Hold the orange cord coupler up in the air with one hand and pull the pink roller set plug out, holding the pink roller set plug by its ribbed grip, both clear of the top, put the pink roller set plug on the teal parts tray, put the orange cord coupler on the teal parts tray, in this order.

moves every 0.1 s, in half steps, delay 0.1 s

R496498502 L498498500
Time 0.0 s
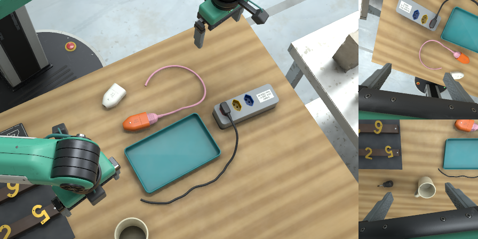C568 R470747304500600500578500563110e379704319 L540749404499600501422500437110e543707496

R498502506500504500500 L496500498500502500500
R500508512502510498497 L496502496498504502496
R503518522506518498500 L496504488498506506500
R507526534510528496493 L495508482498510510492
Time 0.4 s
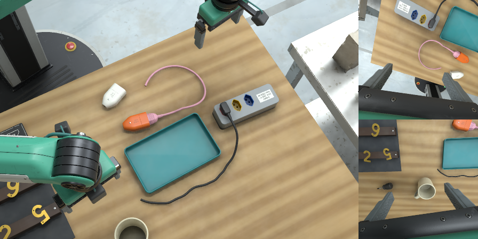C568 R471749306501600501581499558107e379704319 L540749403498600500421498438106e543707496

R511530542510534496500 L495512476496514512500
R511532544510536496493 L495512476496514512492
R511534546512534496500 L495512478496514510500
R511532544512534496494 L495512476494514510492
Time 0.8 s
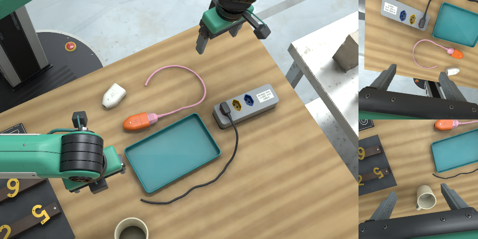C568 R474756315504600508593493535093e379708318 L539752398489599498416489447090e543710492

R511532544512536496500 L495512476494514512500
R511532544512536496493 L495510478496514512492
R511532542510536496500 L495512476496514512500
R511532542510536496493e500510498 L495512476496512512492
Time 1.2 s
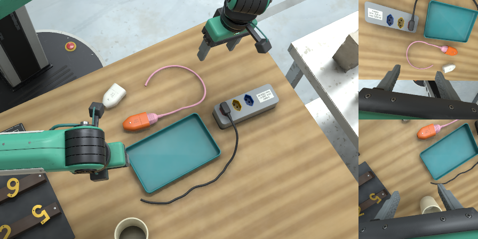C568 R477763325510598515599489508080e378712317 L539755393480598496412480457074e544712488

R511534544512536496500 L495512478496512510500
R511532544512536496494 L493510478496514510492
R511532544512536494500 L495512478496514512500
R511532542510536494493 L495512476496514512492
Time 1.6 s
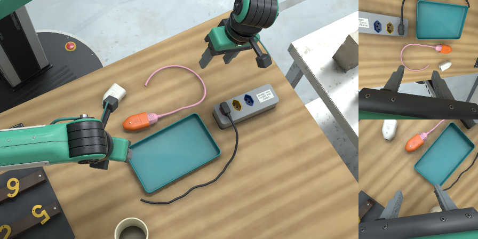C568 R480771334517596520597487479067e378714316 L538758387470595495410471467058e545715483

R511532542510534496500 L495512476496514512500
R513532542512534496500 L495510478496514512500e497506470
R513532542512536496500 L495510478496514510500e497510466
R511532542510536496500 L495510478494514510500e497514468
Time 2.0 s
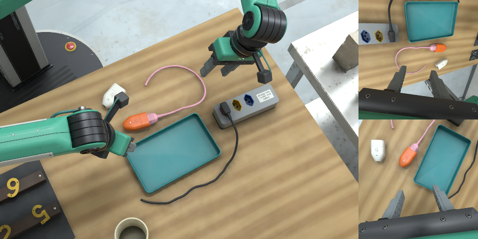C568 R483779344526594522587487452060e378717315 L538761382461592496411461478050e545718477

R511532542510536496500 L495512478496514512500e497520464
R511530540512536496500 L495510478496512512500e495516464
R513532540512536496500 L495512478496512510500e495518462
R511534540510536496500 L495512478496514510500e493518462
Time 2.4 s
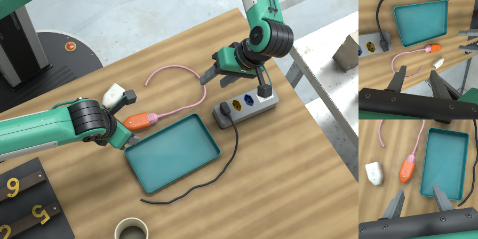C568 R486787353534591521570490429060e379719315 L537764377452588497413452489050e544721470

R511530540510536496500 L495510478496514512500
R511532540510536496500 L495510480496514512500
R511532538510534496500 L495510478496514510500
R511530538510534496500 L495510480496512510500
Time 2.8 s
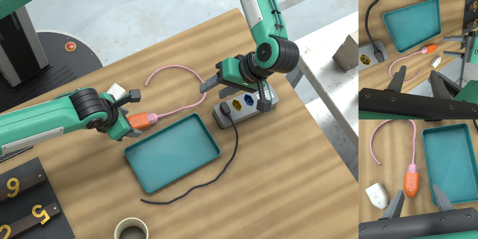C568 R489794362542589518547495412060e383719317 L537767372444583500417444500050e543724463

R507524530508528496500 L495508484496510508500
R503514520506518496500 L496504490498506506500
R500506512504510498500
L496498500500502500500
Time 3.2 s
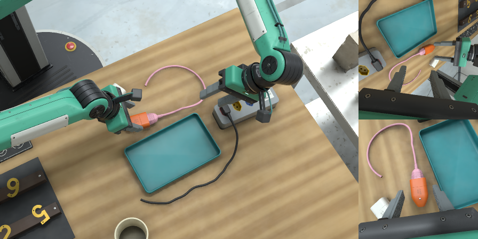C568 R491799368547587515531500405060e388721318 L537769368440580502421440506050e541728457

hold
R498498500
hold
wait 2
R496496502 L494496502
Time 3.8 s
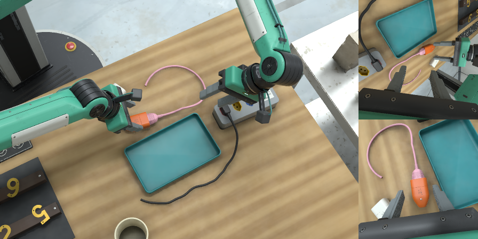C568 R491799368547587515530500405060e388721318 L537769368440580502421440507050e541728456

hold
R496498500
hold
hold
R500508500
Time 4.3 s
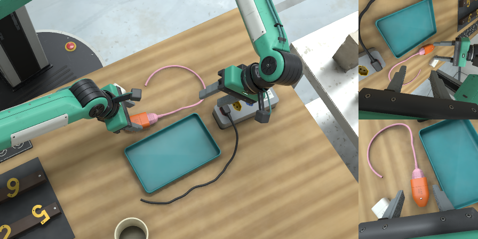C568 R491799368547587515530500405060e388721318 L536769368440580502421440507050e541728456

R502518500498500500500
R504532500
R506540500500502500500
R504536500e516520504
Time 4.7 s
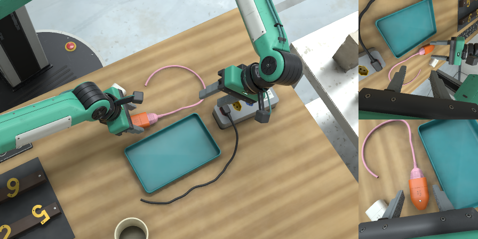C568 R492805368547587514530500405060e389723318 L536769368440580502421440507050e541728456

R498528502
R498514502
R498506500
hold
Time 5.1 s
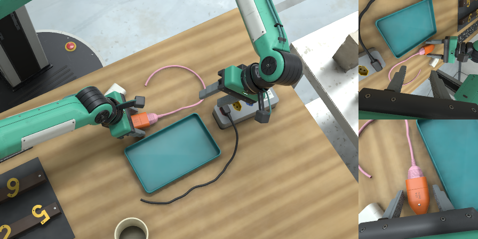C568 R493810368547587514529500404060e392727319 L536769368440580502421440507050e541727456

hold
R496498500500500500460
R496498502500500500460
R498498502500500500460
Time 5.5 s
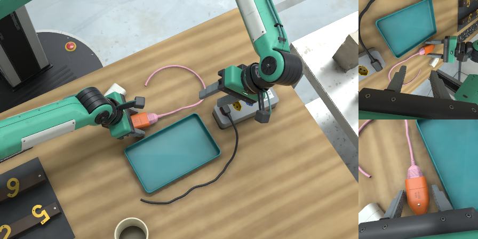C568 R493810368547587514529500404045e392727319 L536769368440580502421440507050e541727456

R498498500500500500490
R498496500500500500490
R498486500498498498490
R498474502496494496500
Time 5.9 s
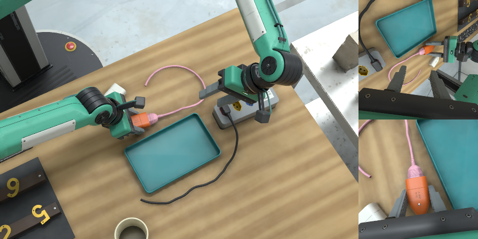C568 R493810368547587514529500404042e392727319 L536769368440580502421440507050e541727456

R500456500492488492500 L494498500
R504438498486480488500 L492498500498500502500
R510430494485474484500e486464500 L490502498498502502500
R518432491483472481500 L488506496498504504500
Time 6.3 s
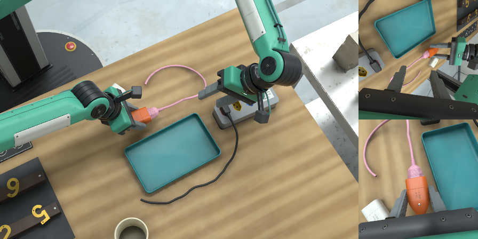C568 R494799367552585513540490409042e389722319 L536769368439579502421439508050e541728457

R522438485483472481500 L484508494498506504500
R527446483483472481500 L482508493498506504500
R529464483483472481500 L482508493498506504500
R527482483483472481500 L484508494498506504500
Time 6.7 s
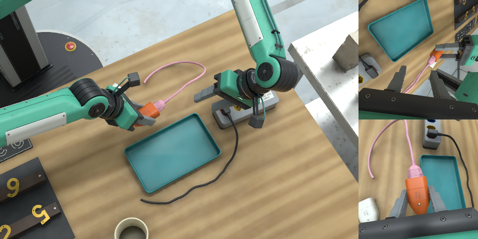C568 R500787364560579514556471422042e386716318 L533771366437577503423437512050e541730455

R527490483483472481500 L484508494498506506500
R527492483483472481500e502516498 L482508493498506506500
R526496485483472481500e502516498 L482508493498506504500
R526496485483472479500 L482508493498506504500
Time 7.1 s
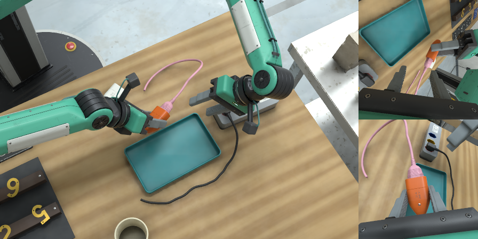C568 R506785360567572518566453441042e386718318 L530773365434575505427434517050e540732452

R527496483483472481500 L484508496498504504500
R527494483483474481500 L484508496500504504500
R524494487483474481500 L484506494500506504500
R520494489483474481500 L484506494498506504500
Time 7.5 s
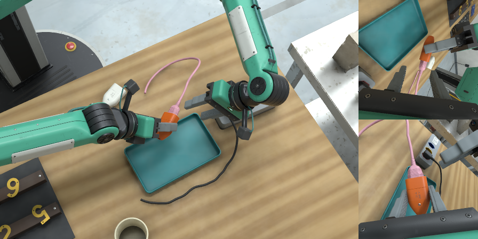C568 R513785356572565524569437463042e387724317 L527776363432573507430432520050e539734450

R514496490486480486500 L486506496498504504500
R508498494492486492500
R504496498496494496500 L496498502
R500496502498498498500
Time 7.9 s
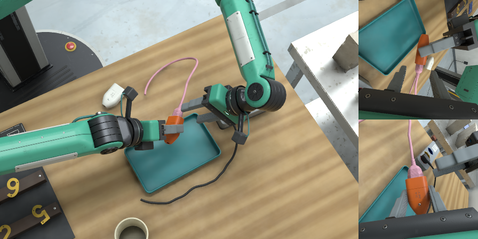C568 R516785354574561528567429478042e387732317 L525777362430571508432430522050e538736448

hold
hold
hold
L490504504
L482512507e502502502
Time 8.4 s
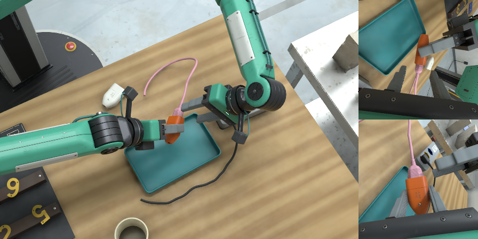C568 R516784354574561528567428479042e387732317 L525777362430571508432430522050e538736448

Re506500502 L474522513
L468526515500498500500
L470526515
L476522511
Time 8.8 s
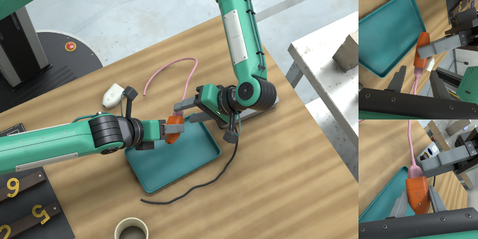C568 R516784354574561528567428479042e387731317 L520782364430571508432430522050e540737452

L484512505
L492504504
L496500502500498500500
hold
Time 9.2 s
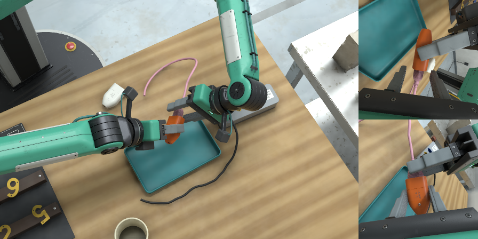C568 R516784354574561528567428479042e387731317 L517785366430571508432430522050e541739454

hold
L498498502500500500460
L496498502500500500460
L496498502500500500460
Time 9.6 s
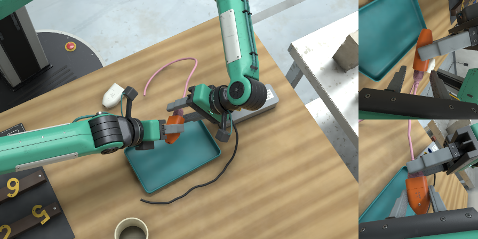C568 R516784354574561528567428479042e387731317 L517785366430571507432430521042e541739454

L498496502500500500480
hold
L498498504
L500498508
L503498518
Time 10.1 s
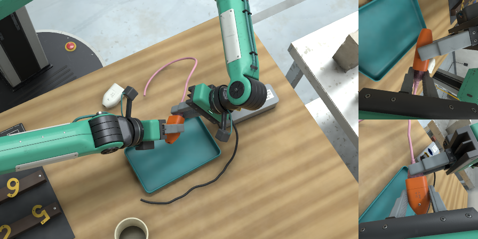C568 R516784354574561528567428479042e387731317 L516785366430571507432430521018e541739455

L507498528
L511498538502502500500
L515498544
L513498544
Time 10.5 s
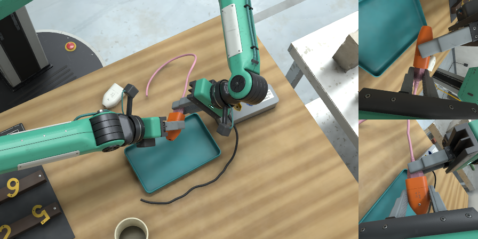C568 R517784356574560529567428479042e388732317 L518785370430571506432430521018e542739459

R496498500 L509496536
L505498526
L502498514
hold
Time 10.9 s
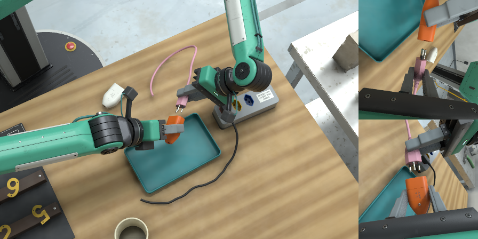C568 R516784354574561528567428479042e387731317 L520785378430571508432430521018e544740466

hold
hold
R492498496502502502500 L498498492498498496500
R486498490504504508500 L499500480498494490500
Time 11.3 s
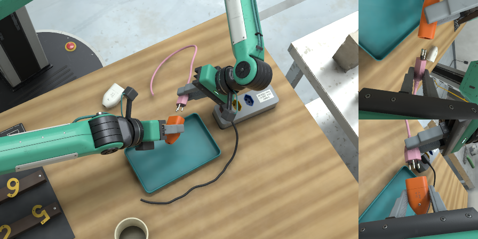C568 R516785354574561528567429479042e387731317 L521785379430571507432430521018e544740467

R477498475507508516500 L497504460499490480500e493484470
R467502463511512522500 L496512440497486472500e489474458
R461502455515514526500 L496522428497482468500
R459502453515514528500 L498532424495482466500
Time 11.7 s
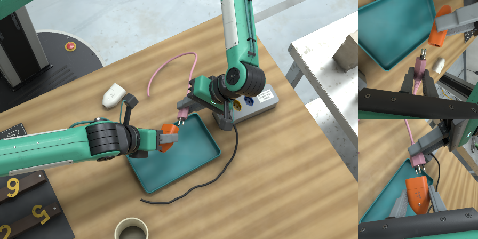C568 R511785347567569528574440469042e385730316 L521788368442581501420443515018e543736462

R461506455515514528500 L500540426495482466500
R465512461515514528500 L502542432495482466500
R475516475513514528500 L504542452495482466500
R482520487513516528500 L505540472495482464500
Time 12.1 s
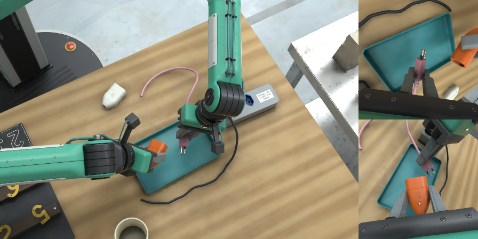C568 R503788337554579530581462454042e382729315 L521797352465593492406465505018e539734451

R488522498513516528500 L506538488495482466500
R492520502513514528500 L508536498495482468500e496486494
R494520502513514526500 L506532502495486474500e496488492
R494518502513512524500 L502522500497490482500e494494488
